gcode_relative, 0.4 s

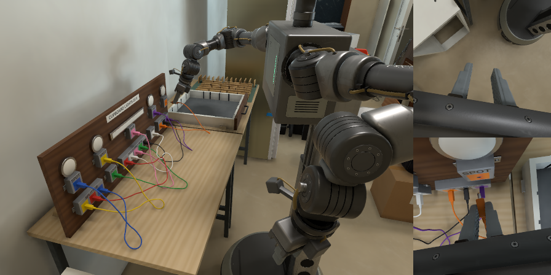R 558 -427 1021, 44 -4 -90, -10 -100 0, 12. L 160 588 1102, 13 -22 -97, -88 -48 0, 32. Base. Camera 297 962 1572, 6 -87 -49, -100 -6 0

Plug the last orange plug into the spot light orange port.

T1 G91 G1 X9.1 Y-1.9 Z-4.9 A0.2 B0.0 C-5.1 S0.0
